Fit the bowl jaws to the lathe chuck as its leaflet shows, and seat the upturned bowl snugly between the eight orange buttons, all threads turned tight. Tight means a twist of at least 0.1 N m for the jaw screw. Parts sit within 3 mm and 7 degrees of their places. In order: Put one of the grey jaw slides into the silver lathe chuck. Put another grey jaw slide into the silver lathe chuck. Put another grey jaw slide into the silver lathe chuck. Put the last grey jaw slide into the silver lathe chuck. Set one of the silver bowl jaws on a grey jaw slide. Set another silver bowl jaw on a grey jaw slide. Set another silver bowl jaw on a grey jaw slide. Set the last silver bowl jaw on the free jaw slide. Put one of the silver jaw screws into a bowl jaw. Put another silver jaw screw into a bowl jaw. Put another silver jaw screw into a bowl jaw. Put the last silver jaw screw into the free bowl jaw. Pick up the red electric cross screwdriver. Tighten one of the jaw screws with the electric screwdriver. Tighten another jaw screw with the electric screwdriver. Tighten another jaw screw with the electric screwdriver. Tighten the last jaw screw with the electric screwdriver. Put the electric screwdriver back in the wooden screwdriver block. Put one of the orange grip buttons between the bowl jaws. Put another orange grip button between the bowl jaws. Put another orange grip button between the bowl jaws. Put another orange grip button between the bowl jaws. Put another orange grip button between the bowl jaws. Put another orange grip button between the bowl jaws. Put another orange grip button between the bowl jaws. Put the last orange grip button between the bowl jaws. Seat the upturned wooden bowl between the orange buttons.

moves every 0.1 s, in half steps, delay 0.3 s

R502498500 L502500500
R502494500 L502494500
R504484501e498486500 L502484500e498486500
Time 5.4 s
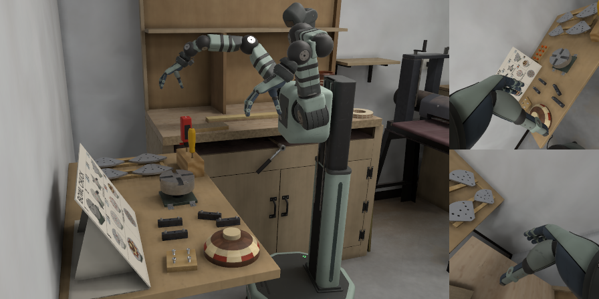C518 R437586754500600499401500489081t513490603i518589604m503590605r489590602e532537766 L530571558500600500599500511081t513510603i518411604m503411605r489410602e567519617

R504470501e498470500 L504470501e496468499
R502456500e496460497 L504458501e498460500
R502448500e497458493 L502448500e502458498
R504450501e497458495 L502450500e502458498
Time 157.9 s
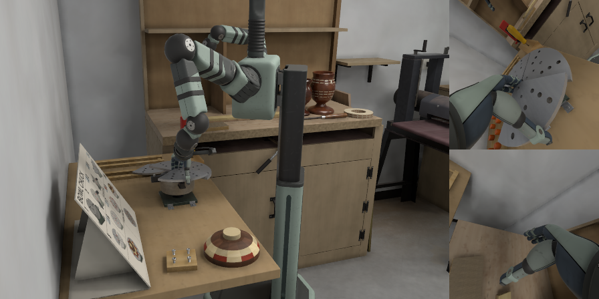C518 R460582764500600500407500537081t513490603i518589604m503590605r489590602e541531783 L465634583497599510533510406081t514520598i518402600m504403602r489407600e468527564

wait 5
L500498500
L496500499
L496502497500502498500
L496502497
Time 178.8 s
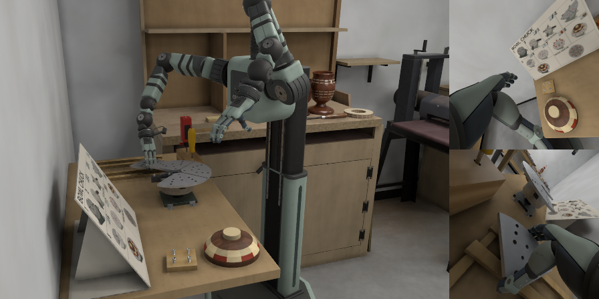C518 R425652658502600492523491403081t514481598i518598598m503598600r489597598e436554729 L504582527500600500573500569081t513531588i518390590m504389590r489389588e527493596

R500446439500532502500e493484484
R502450439500534502500e489482473
R503454437500534500500t496503501i499484505
R505460436498536500500
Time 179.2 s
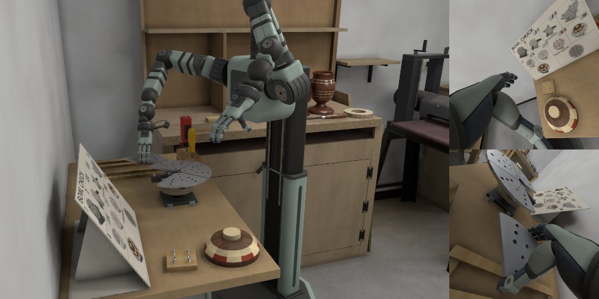C518 R423641646500600492500492400081t514481598i519598598m504598600r490597598e436551727 L504582527500600500573500569081t513531588i518390590m504389590r489389588e527493595

R507470434498538502500
R512480433500540500500
R514486431502542500500
R516490434500542500500
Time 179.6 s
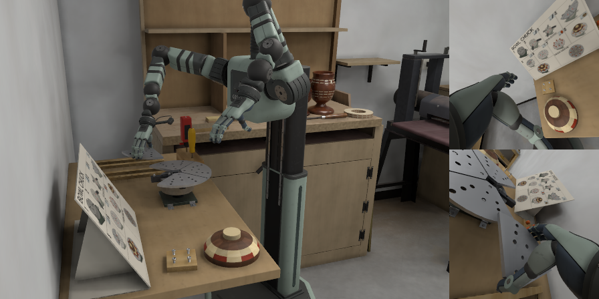C518 R424631630497600492469491405081t514481598i519598598m504598600r490597598e432545715 L504583527500600500573500569081t513531588i518390590m504389590r489389588e527493595

R520490435500542502500e498482381
R525492440500540502500
R529494441500542500500
R530494445500542500500
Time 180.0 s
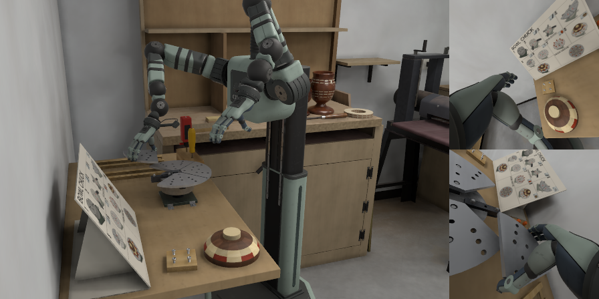C518 R426630617495600494444492417081t514481598i519598598m504598600r490597598e429540698 L504583527500600500573500569081t513531588i518390590m504389590r489389588e527493595

R533496448500542500500
R535498448500542500500
R536502454500540502500e563508391
R536506464500536502500e568504406
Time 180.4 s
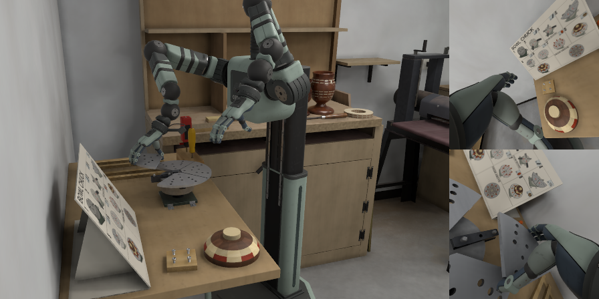C518 R433629602493600496419492442081t514481598i519598598m504598600r490597598e437537662 L505583527500600500573500569081t513531588i518390590m504389590r489389588e527493596

R530510473500530500500e564500427
R520512482500520500500e547506450
R510514492500510502500
R504514499500504500500
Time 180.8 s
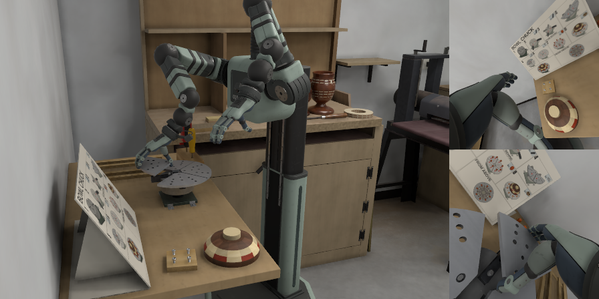C518 R439630593491600498407491464081t514481598i519598598m504598600r490597598e447538645 L505583527500600500573500569081t513531588i518390590m504389590r489389588e527493596

R502510502
R501504504
R502500502
hold
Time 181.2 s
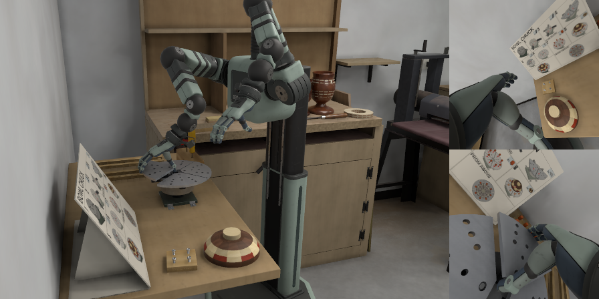C518 R441633591491600499405491471081t514481598i519598598m504598600r490597598e454540638 L505583527500600500573500569081t513531588i518390590m504389590r489389588e527493596

hold
Rr502494502
hold
hold
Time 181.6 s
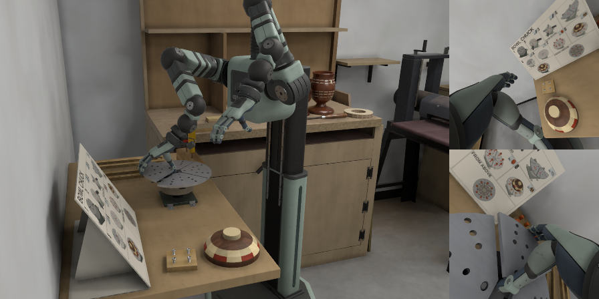C518 R441634591491600499405491471081t514481598i519598598m504598600r490597598e454541638 L505583527500600500573500569081t513531588i518390590m504389590r489389588e527493595

hold
hold
R501496504
R499496506
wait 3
R501500504498502500500
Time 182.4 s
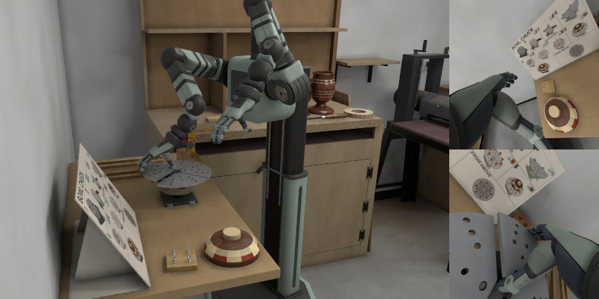C518 R441634591491600499405491471081t514481598i519598598m504598600r490597598e454541638 L505583527500600500573500569081t513531588i518390590m504389590r489389588e527493595

R501504506496502497500
R501506506495500495500
R499506506495500495500
R499506506496500497500
R501506504498500500500
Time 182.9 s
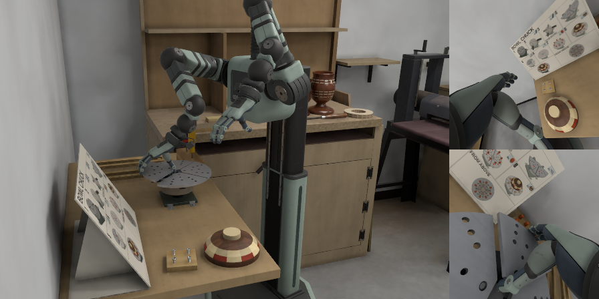C518 R441635592492600498404492472081t514481598i519598598m504598600r490597598e453541638 L505583527500600500573500569081t513531588i518390590m504389590r489389588e527493595

R502506502
R502506502
R501506504
R501506504i499485505r501493503
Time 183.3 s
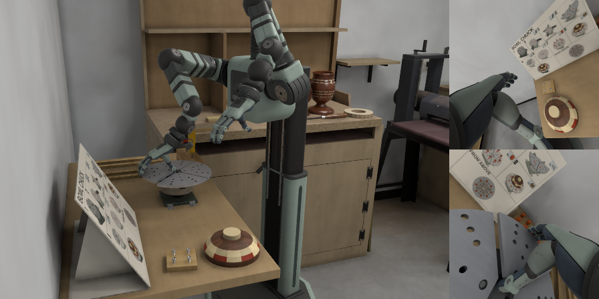C518 R441637592495600495404494472081t514481598i519598598m504598600r491597598e451543639 L505583527500600500573500569081t513531588i518390590m504389590r489389588e527493596

R501504504
hold
hold
Rr501492503
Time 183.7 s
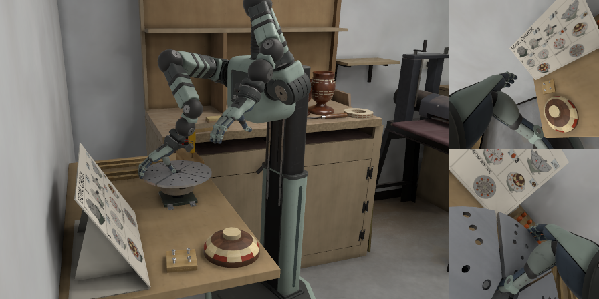C518 R441638592495600495404493472081t514481598i519598598m504598600r491597598e451543639 L505583527500600500573500569081t513531588i518390590m504389590r489389588e527493595

hold
hold
R502498502
hold
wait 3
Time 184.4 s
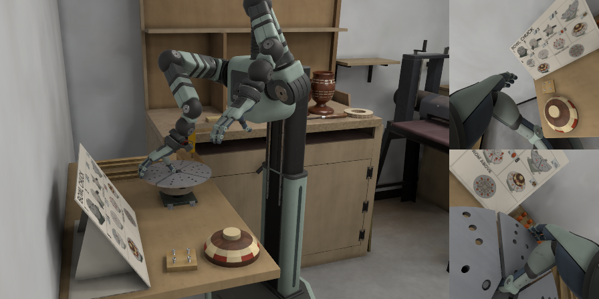C518 R441638592495600495404494472081t514481598i519598598m504598600r491597598e451543639 L505583527500600500573500569081t513531588i518390590m504389590r489389588e527493595

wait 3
Rt497504502i499490504m500494502r501494502
Rt499501501i500497502m500498501r500498501
R502498502500500500500t500499500i500501500m500500499r500501500
Rt498500499i500500499m500500499r500501499
Rt500499499i500500499m500500499
Ri500500499m500500499r500500499
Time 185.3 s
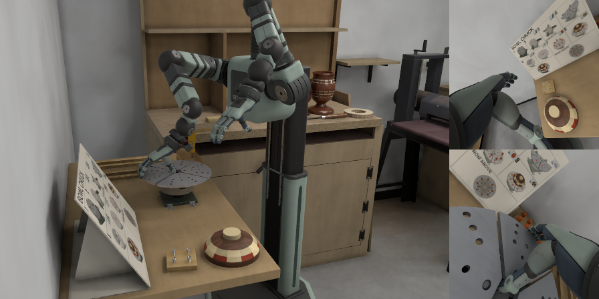C518 R441638592495600495404494472081t514480598i519599598m504599600r490597598e451543639 L505583527500600500573500569081t513531588i518390590m504389590r489389588e527493595

Rt499496498i500502498m500503498r501503498
Rt497492493i499507494m500508493r500508494
Rt498489489i499510492m500510491r500512490
Rt499493493i499507495m500508494r499508493
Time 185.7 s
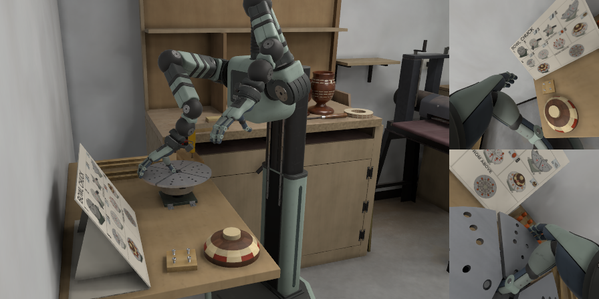C518 R441638592495600495404494472081t514479597i519601596m504601599r490600597e451543639 L505583527500600500573500569081t513531588i518390590m504389590r489389588e527493595

Rm499504497r499505496
Rt500499500m499501500r499501499
hold
hold
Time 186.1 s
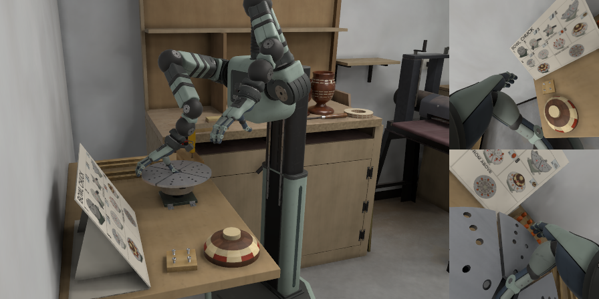C518 R441638592495600495404494472081t512469589i518610590m504610591r490610588e452543639 L505583527500600500573500569081t513531588i518390590m504389590r489389588e527493595

hold
R501490504
R501478504
R499458504
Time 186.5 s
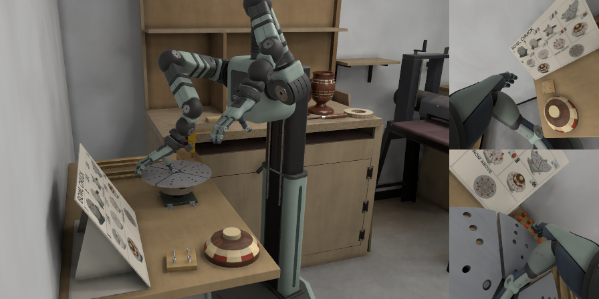C518 R441638592495600495404494472081t512468589i518610590m503611591r489611588e452543639 L505583527500600500573500569081t513531588i518390590m504389590r489389588e527493595

R499442504
R501450504
R502466502e507472507
R500484502e508484502
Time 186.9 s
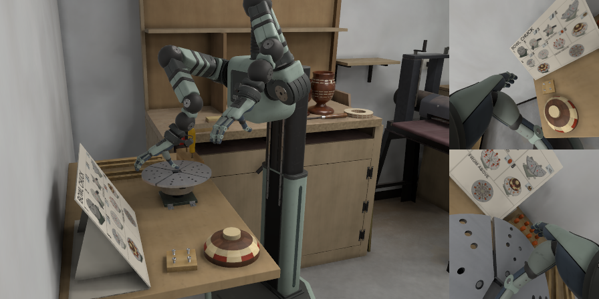C518 R441632592495600495404494472081t512468589i518610590m503611591r489611588e451540640 L505583527500600500573500569081t513531588i518390590m504389590r489389588e527493595

R500494502
hold
hold
hold
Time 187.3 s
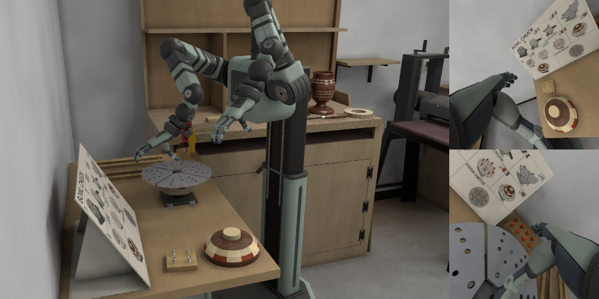C518 R441626592495600495404494472081t512468589i518610590m503611591r489611587e453533643 L505583527500600500573500569081t513531588i518390590m504389590r489389588e527493596

B502505503
B506514508
B510525513
B513534518
B516541522
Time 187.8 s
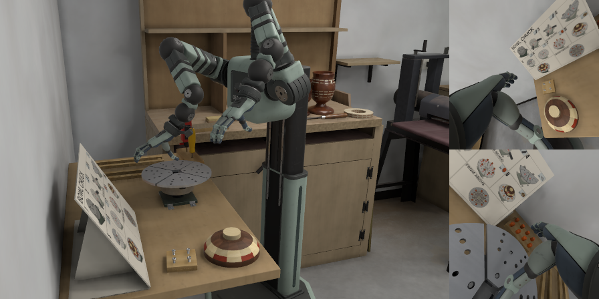C518 R441625591495600495404494471081t512468589i518610590m503611591r489611587e453533639 L506582526500600500572500569081t513531588i518390590m504389590r489389588e528493593

B518548526
B520553528
B521555530
B521556531
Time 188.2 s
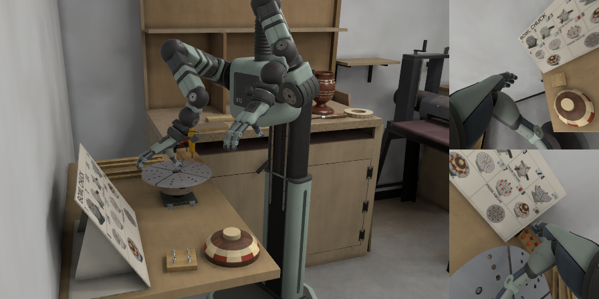C518 R449626567496600495406494465081t512468589i518610590m503611591r489611587e459533614 L517583506500600500568500573081t513531588i518390590m504389590r489389588e537493573

B521556530
B521554528
B519548526
B516542523
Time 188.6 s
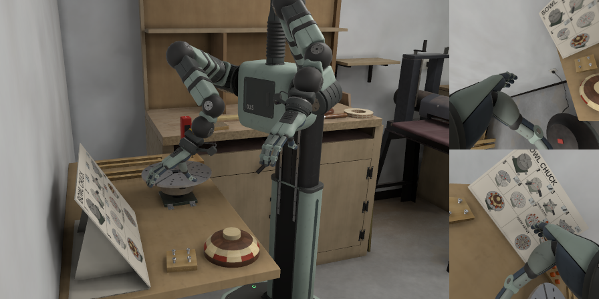C518 R462625537496600495410494458081t512468589i518610590m503611591r489611587e467533589 L535583482500600500562500579081t513531588i518390590m504389590r489389588e547493553

B513535519
R498498512498500500500 B511527515
B507517510
B503507504
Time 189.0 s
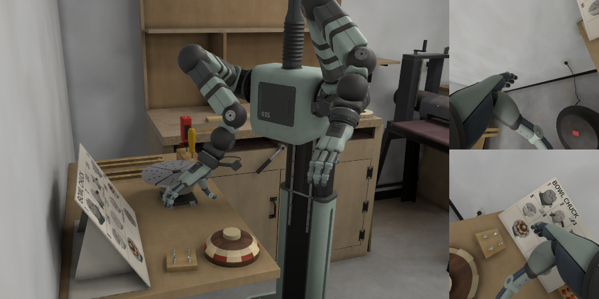C518 R479626507496600495413494451081t512468589i518610590m503611591r489611587e478533560 L556583457500600501555500583081t513531588i518390590m504389590r489389588e561493531

R497498505
hold
hold
hold
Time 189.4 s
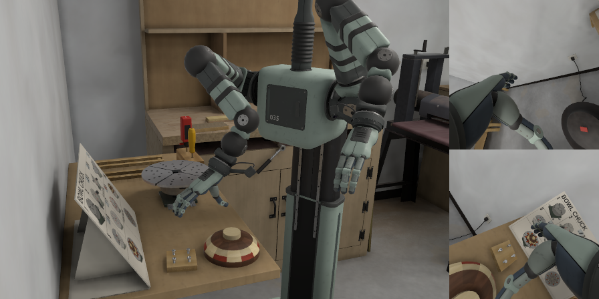C518 R485626496496600494415494448081t512468589i518610590m503611591r489611587e483533549 L564583450500600500552500585081t513531588i518390590m504389590r489389588e567493523

hold
Rt500501500i499499501m500499500 L502500500
R499498504t500504504i498495505m500491504r500494504
Rt501511509i497488510m500453503r500467510
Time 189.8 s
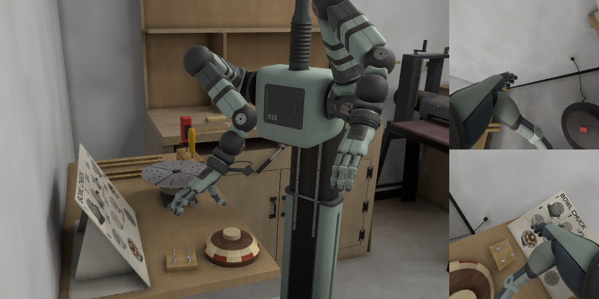C518 R484625497496600494415494448081t512468589i518610590m503611591r489611587e483533549 L563583451500600500553500585081t513531588i518390590m504389590r489389588e567493523

Rt501516512i496483512m501433484r501433493
Rt503516510i497483509m502441471r502432468
Rt502512506i498489505m502469469r502457460
Rt500506503i499495502m501490482
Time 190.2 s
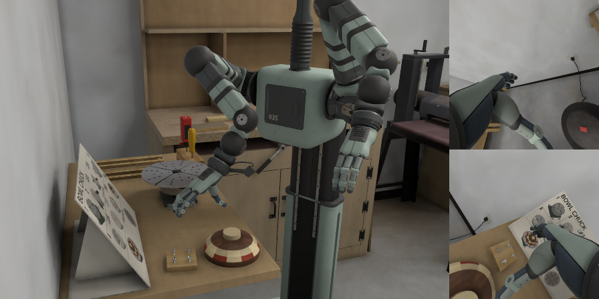C518 R485625497496600494415494448081t513475595i516603596m503582597r489591596e483533549 L563583451500600500553500585081t513531588i518390590m504389590r489389588e567493523

hold
Rr501500496
Rt499500500
Rr500500499
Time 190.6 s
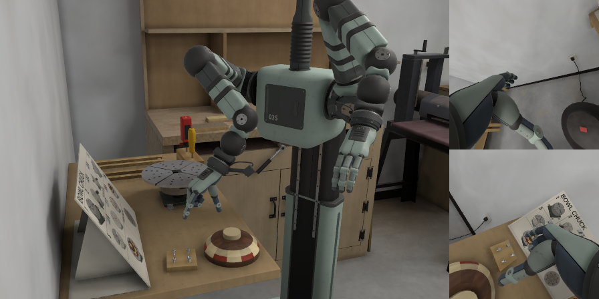C518 R485625497496600494415494448062t514489603i513590603m505537564r491534558e483533549 L563583450500600500553500585081t513531588i518390590m504389590r489389588e567493523

R497502504502498500500
R491510502504494501500
R481520504507488504500t500503501i500492502
R469532504513478507500t500507502i500490502
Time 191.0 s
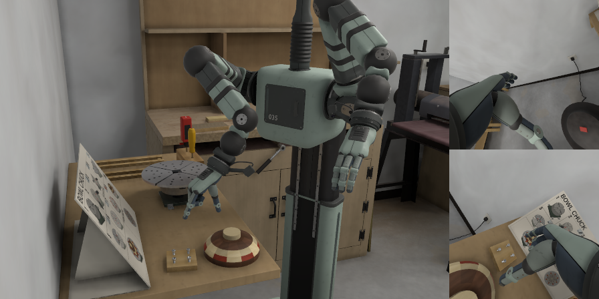C518 R484625497496600494415494448062t513489603i513589604m505537562r492534556e483533549 L563583451500600500553500585081t513531588i518390590m504389590r489389588e567493523

R458546506516470510500t500510501i500488501
R449558508520464512500t500511501i500490500
R450558506520464514500t500511500i500490500
R456552507518468514500t500510500i500490500
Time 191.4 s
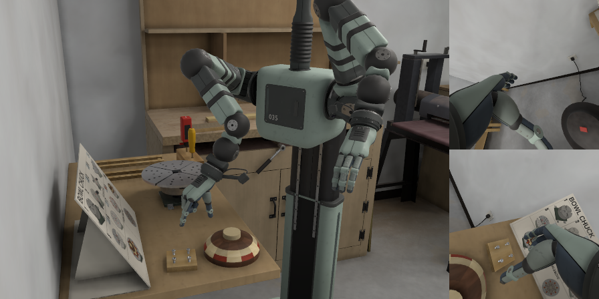C518 R479631498493600502423495437053t513493604i513581605m505537562r491534556e480535549 L563583451500600500553500585081t513531588i518390590m504389590r489389588e567493523

R466540505514474511500t500510500i500489500 L502498502
R476528505509482508500t500510500i500489500
R489516504503490505500t500509500
Rt500508500i500495500
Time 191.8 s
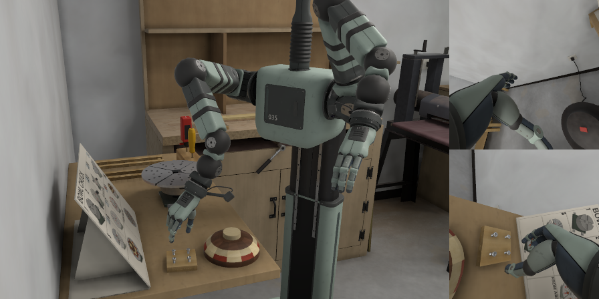C518 R467645499479597514444500417031t513508605i513567605m505537562r491534556e476543549 L563583450500600500553500585081t513531588i518390590m504389590r489389588e567493523

Ri500498500
R499498504t500503499i500493499r500500499
Rt499501500i499499500r501500500
Rt499503500i499499500r501500500
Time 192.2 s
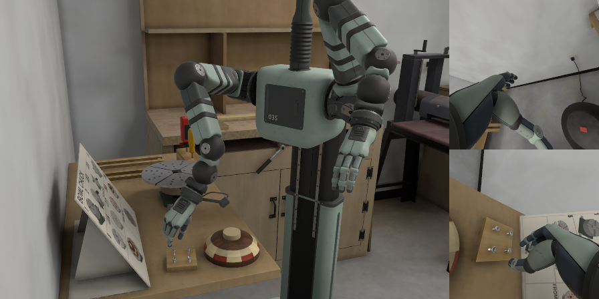C518 R466647499477596514447500415019t513517605i513559605m505537562r491534556e476544549 L563583450500600500553500585081t513531588i518390590m504389590r489389588e567493523

Rt500506499i501495499r500501500
Rt500501500i500501500r499500500
Rt500501500i500501500
hold
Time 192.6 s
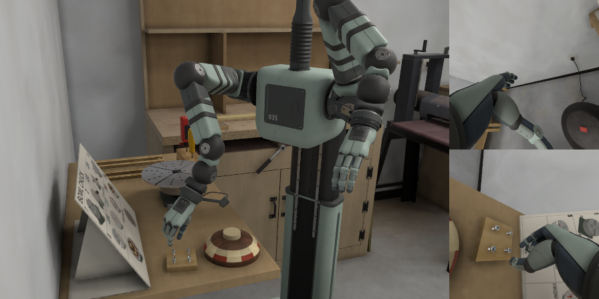C518 R465647500477596514447500415013t513521605i513556605m505537562r492534555e476544549 L563583450500600500553500585081t513531588i518390590m504389590r489389588e567493523

hold
R500506500
R498514500
R498522500
R498528498
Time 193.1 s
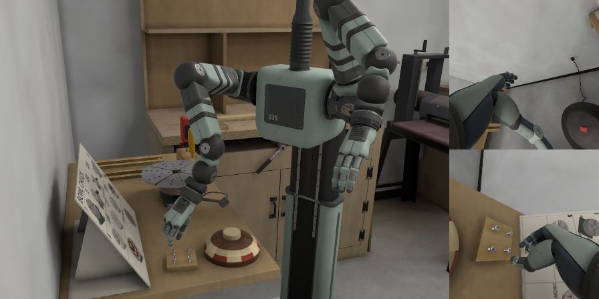C518 R465647499477596514447500415012t513521605i513557605m505537562r491534555e476544549 L563583450500600500553500585081t513531588i518390590m504389590r489389588e567493523

R500524500500500500500
R502516502
hold
R502502502
